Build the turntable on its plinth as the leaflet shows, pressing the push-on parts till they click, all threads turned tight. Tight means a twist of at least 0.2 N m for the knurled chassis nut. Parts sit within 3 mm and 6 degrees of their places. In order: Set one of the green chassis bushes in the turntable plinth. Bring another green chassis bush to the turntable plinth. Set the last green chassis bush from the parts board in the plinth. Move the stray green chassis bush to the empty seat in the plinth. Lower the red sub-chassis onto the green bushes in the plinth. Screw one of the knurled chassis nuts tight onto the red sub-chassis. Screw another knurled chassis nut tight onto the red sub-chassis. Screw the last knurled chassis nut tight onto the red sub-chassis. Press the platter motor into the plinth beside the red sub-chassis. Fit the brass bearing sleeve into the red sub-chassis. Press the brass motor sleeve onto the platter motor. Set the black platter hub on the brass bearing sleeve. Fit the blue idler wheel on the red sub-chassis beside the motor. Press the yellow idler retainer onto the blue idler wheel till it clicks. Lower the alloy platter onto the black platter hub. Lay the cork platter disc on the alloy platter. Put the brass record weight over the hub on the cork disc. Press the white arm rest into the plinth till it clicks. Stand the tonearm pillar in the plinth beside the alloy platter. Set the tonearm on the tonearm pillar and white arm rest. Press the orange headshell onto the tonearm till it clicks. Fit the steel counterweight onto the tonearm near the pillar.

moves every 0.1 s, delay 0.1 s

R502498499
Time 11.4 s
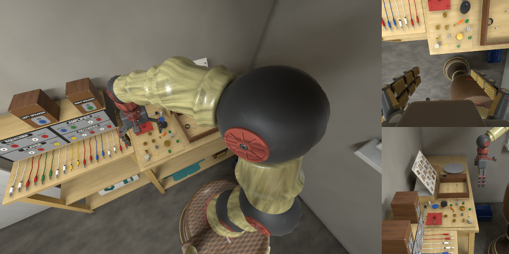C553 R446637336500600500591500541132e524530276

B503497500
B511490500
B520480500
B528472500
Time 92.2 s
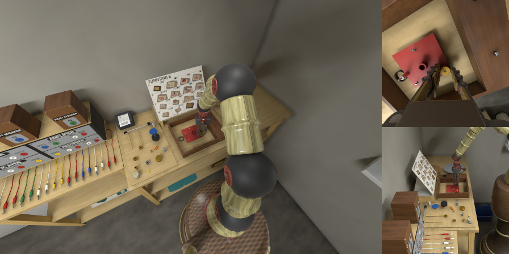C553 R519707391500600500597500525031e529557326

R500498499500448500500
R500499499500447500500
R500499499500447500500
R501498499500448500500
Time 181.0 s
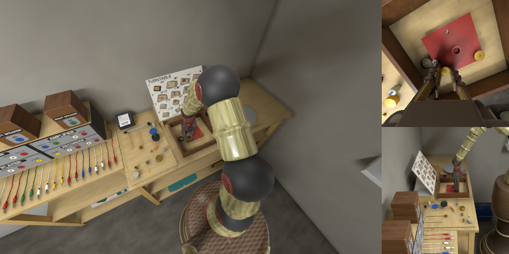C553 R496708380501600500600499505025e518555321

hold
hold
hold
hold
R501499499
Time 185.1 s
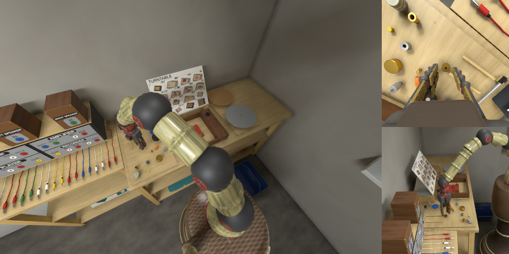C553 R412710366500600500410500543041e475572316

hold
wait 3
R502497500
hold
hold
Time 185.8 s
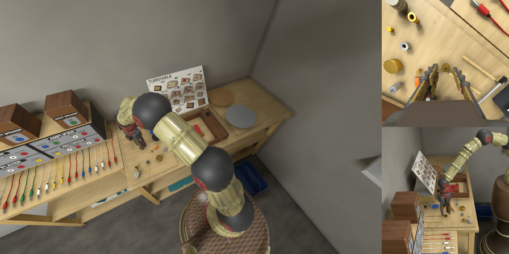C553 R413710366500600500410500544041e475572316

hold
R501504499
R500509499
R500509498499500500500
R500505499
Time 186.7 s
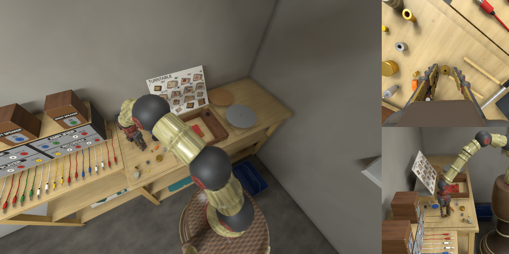C553 R412714366501600499410501544041e474575317

hold
R501498500500500501476
hold
hold
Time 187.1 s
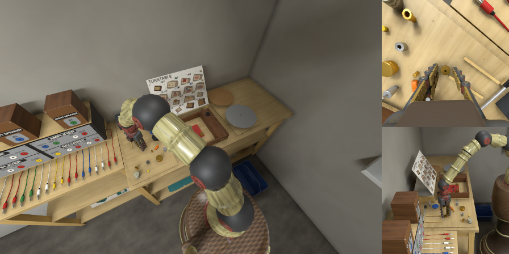C553 R412714366500600499410500544041e474575317

hold
R501498499
hold
hold
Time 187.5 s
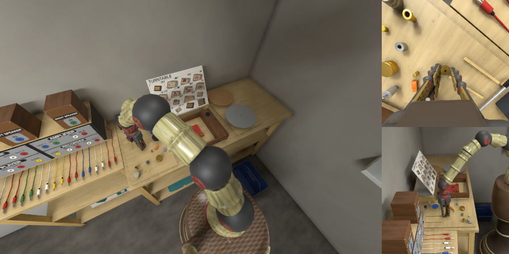C553 R412714366500600499410500544026e474575317

hold
hold
hold
hold
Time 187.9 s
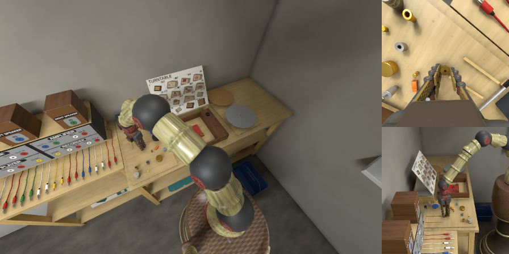C553 R412714366500600499410500544025e474575317

hold
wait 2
R502487500
R504475501
R510461504
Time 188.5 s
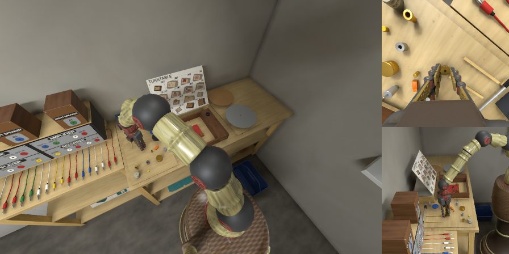C553 R413711366499600500410500544025e476572316

R519456506500499499500
R529460512500496500500
R539471517500493500500
R546484520499491499500
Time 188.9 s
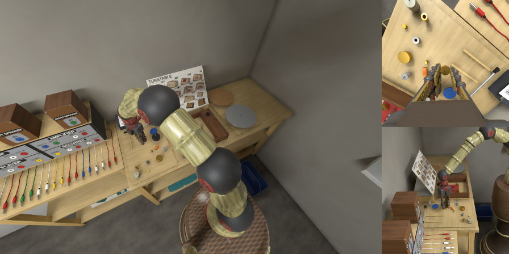C553 R422695371499600500408499540025e486561314

R549493521499491499500
R549499521500492499500
R549499521501493500500
R550499520501492499500
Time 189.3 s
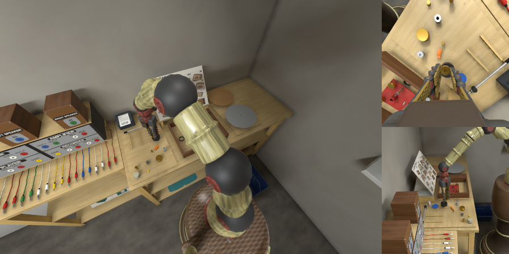C553 R442693380499600499404500528025e497558317

R550499520500492499500
R550500521500492499500
R549500522500493500500
R549500521501493500500
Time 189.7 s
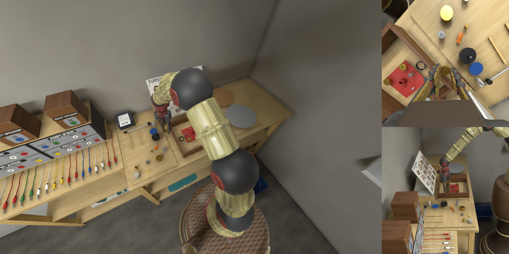C553 R463693390500600499401500516025e506557322

R549500521501492500500
R549500520500491499500
R549501520500491499500
R545504520501493499500
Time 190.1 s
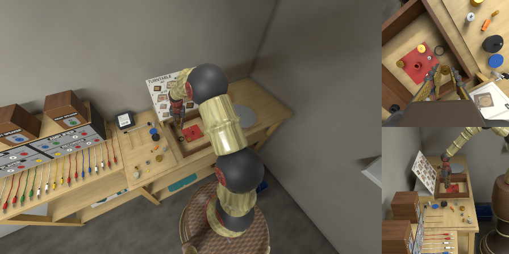C553 R483694399500600499400500504025e515557326

R539507517501494500500
R525510510
R512511504
R504508500
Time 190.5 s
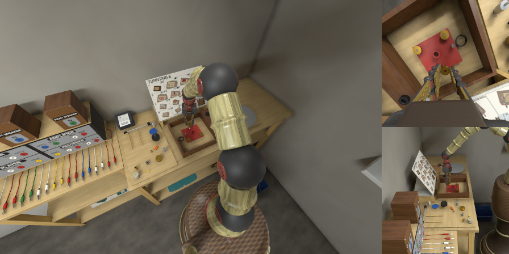C554 R497698405499600499400499497025e519560331

R500505499
R500502499
R500500499
hold
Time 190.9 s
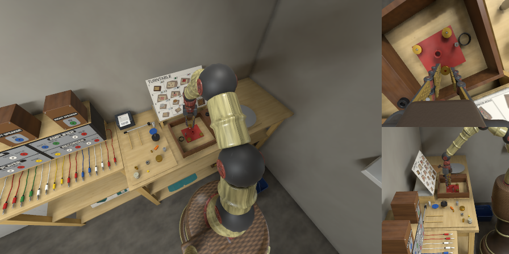C553 R498701406500600500400500497025e520561331

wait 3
R500499498
hold
R500499499
hold
hold
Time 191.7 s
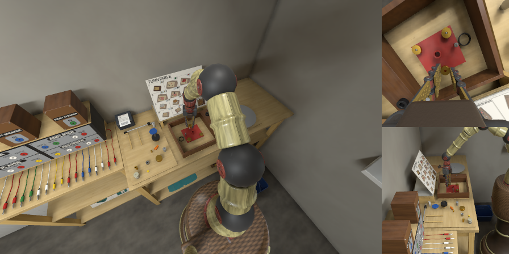C554 R497701406500600500400500497025e519561332

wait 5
R500502499
R500506498
R500507498
R501505499
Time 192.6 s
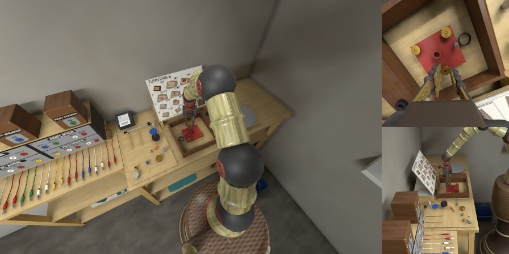C553 R497704405500600500400500497025e519562333

R501503500
R501502499
hold
R500499499
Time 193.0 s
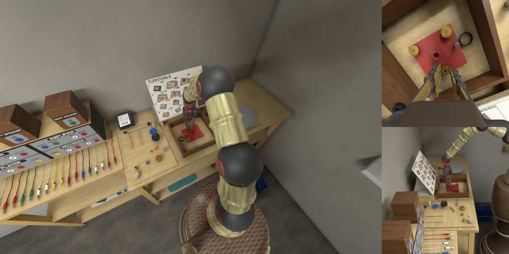C554 R497706405500600500400500497025e519563333

hold
hold
R501501499
R501503499
R501502499
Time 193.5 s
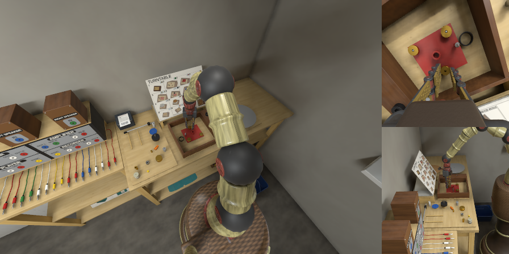C553 R497707406500600500400500497025e519564334

R500500498
hold
hold
R500500498500523500500
R501500498500546500500
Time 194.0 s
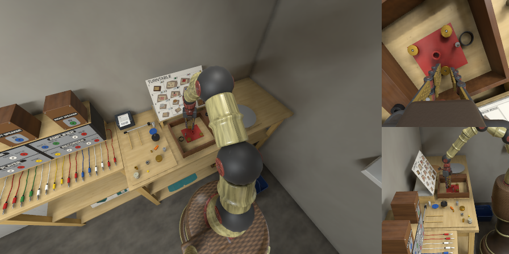C553 R497707406500600500400500510025e519564334

R501500498500554500500
R500500498500555499500
R500500498500556499500
R500500498500556500500
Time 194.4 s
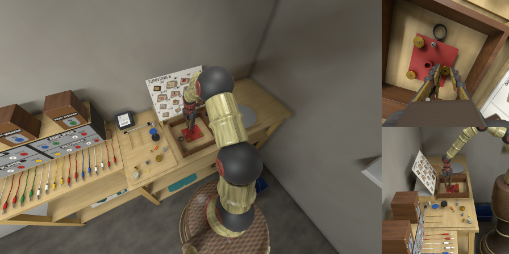C553 R497707406500600501439500579025e518564334

R500500498500556500500
R500500498500555500500
R500500498500555500500
R500500498500556500500
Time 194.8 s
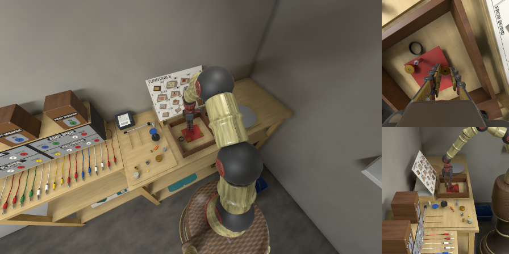C553 R497707405500600500517500599025e518564334

R500500498500556500500
R499500499500556500500
R499500499500556500500
R499500499500555500500
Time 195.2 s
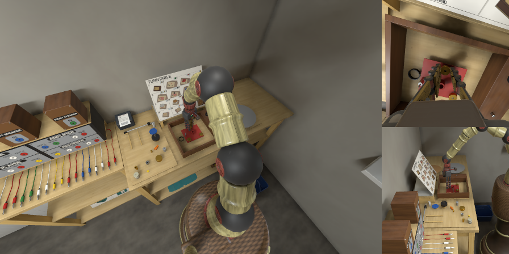C553 R497707405500600500584500554025e518564334

R499500499501555500500
R499500499501556499500
R500500499500556499500
R500500499500555500500
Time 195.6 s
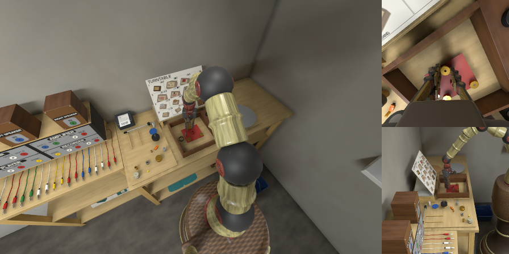C553 R497707405501600500597499474025e518564334

R500500499500555500500
R500500499500556500500
R500500499500556500500
R500500499500556499500
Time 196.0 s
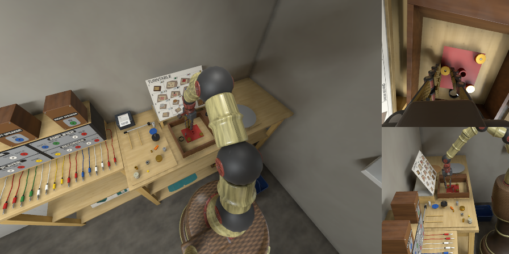C553 R497707405500600500546500411025e518564334

R500500499500556499500
R500500499500555500500
R500500499500555500500
R501500499500556500500
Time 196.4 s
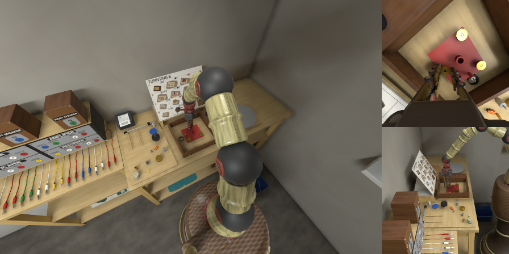C553 R497707406500600499466499406025e518564334

R501500499500556499500
R501500499500552499500
R500500499500533500500
hold
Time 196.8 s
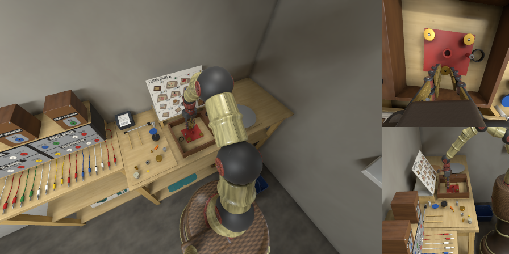C553 R497707406500600499414499449025e519564334

hold
hold
R500500499501500500510
R500500499501500500506
hold
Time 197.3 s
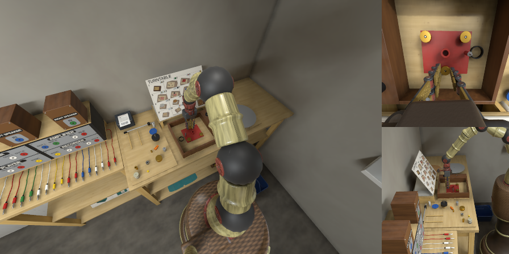C553 R497707406500600500413500450025e518564334

hold
hold
R501498498
hold
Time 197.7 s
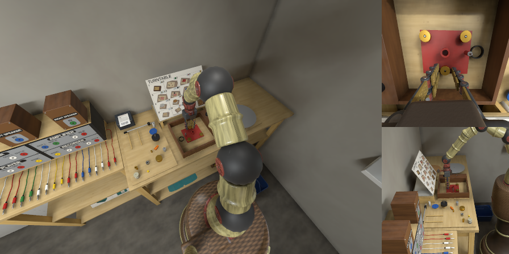C554 R497707405500600500413500450031e519564334

hold
R501499499500489500500
R501499499500468500500
R501498499500453500500
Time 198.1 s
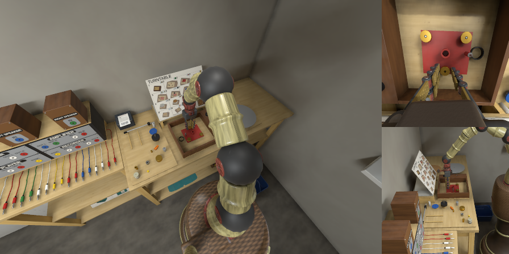C553 R497707405500600500421500439031e519564334

R500498499500448500500
R500498499499447500500
R501498499499447500500
R501498499500447501500
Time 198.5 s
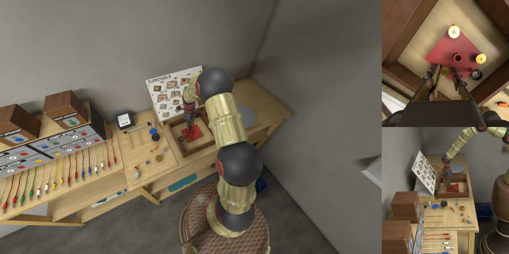C553 R497707405501600499486499401031e518564334

R501499499500448501500
R501499499500448500500
R500498499500447500500
R500498499500447500500
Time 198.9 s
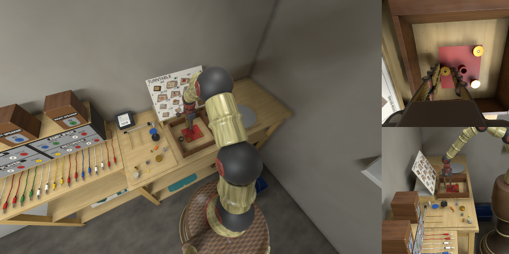C553 R497707405501600500561499421031e518564334

R501498499500448501500
R501498499499448501500
R501498499500447500500
R501499500500447500500
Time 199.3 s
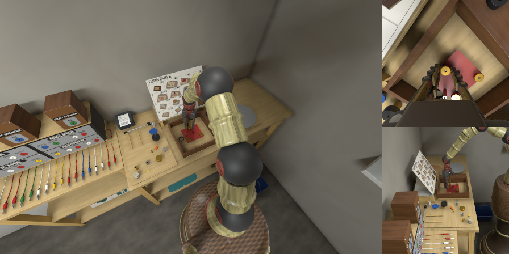C553 R497707405500600500599500488031e518564334

R501499499500448500500
R500498499500448500500
R500498499500447500500
R501498499500447501500
